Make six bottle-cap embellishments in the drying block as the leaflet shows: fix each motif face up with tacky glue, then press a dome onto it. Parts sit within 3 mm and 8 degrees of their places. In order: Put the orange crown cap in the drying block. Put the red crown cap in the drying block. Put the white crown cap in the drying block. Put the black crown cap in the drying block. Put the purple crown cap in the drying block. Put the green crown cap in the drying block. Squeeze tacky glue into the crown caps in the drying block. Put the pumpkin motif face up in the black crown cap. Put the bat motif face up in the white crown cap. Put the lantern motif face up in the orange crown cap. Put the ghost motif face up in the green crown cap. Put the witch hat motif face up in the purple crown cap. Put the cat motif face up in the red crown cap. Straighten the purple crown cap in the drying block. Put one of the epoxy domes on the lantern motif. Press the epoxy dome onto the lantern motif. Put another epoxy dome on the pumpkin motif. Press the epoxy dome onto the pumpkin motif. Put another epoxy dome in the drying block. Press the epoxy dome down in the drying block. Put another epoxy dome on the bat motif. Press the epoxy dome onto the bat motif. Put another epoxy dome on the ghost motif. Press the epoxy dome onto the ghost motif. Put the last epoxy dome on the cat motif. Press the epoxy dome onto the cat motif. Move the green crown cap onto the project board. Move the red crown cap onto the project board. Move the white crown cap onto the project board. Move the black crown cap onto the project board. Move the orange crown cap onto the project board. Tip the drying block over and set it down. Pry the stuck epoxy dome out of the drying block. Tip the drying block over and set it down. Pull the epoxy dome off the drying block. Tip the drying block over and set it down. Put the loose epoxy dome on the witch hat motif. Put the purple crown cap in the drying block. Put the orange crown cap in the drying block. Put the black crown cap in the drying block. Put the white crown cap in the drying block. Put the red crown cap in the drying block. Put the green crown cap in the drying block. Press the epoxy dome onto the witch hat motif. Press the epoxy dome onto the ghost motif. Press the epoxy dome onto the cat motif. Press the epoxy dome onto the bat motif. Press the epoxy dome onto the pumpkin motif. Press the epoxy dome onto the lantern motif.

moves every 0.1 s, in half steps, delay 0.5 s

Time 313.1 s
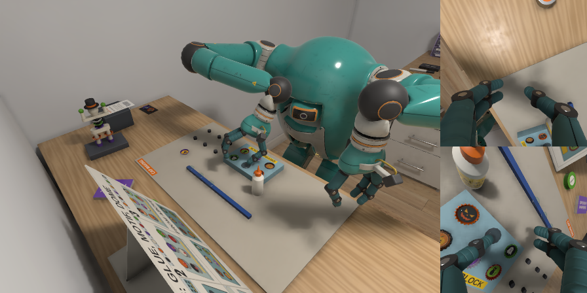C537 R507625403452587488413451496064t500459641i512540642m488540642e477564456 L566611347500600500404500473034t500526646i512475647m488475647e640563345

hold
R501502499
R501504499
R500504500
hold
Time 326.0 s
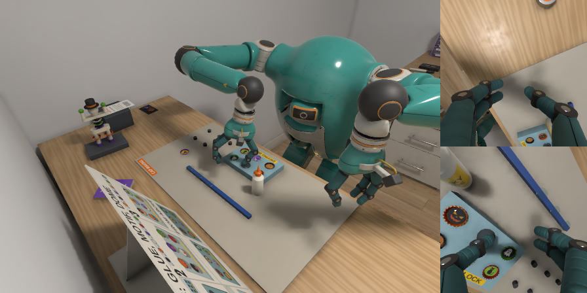C537 R502628404476597495403476502063t500461641i512540642m488540642e470569465 L566611347500600500404500473034t500526646i512475647m488475647e640563345

hold
Rt500496500
hold
hold
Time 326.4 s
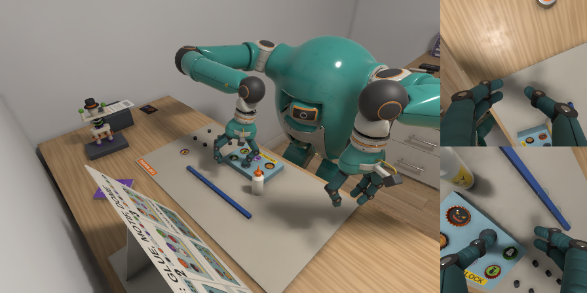C537 R503628404476597495403476502064t500460641i512540642m488540642e470569465 L566611347500600500404500473034t500526646i512475647m488475647e640563345

R503498500
R503492500t500498501
R500486500t500500501
R500484500t500502500
R500490500
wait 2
R497502500500500497500t500496505i500505505m500505505
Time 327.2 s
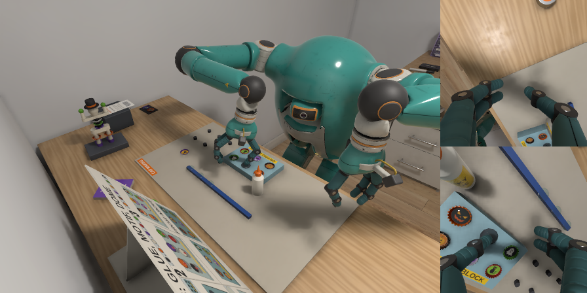C537 R503627404476597495403476502067t500456641i512540642m488540642e470568465 L566611347500600500404500473034t500526646i512475647m488475647e640563345

R494504500501500490500
R490506502502502483500
R486510500503504476500t500499501
R486512500503504473500
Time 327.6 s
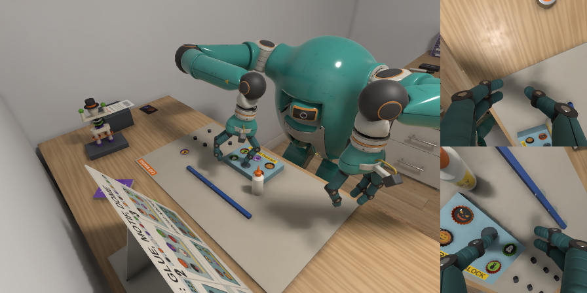C537 R503625404476597495403476502065t500458641i512540642m488540642e470568465 L566611347500600500404500473034t500526646i512475647m488475647e640563345

R484510502505504474500
R490508502502504480500
R494506500501502487500
R497508500
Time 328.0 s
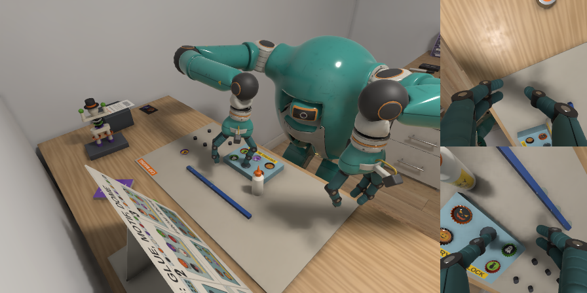C537 R502627404488599497401488503075t500454646i512546647m488546647e468571468 L566611347500600500404500473034t500526646i512475647m488475647e640563345

R500510500501500499500
hold
hold
hold
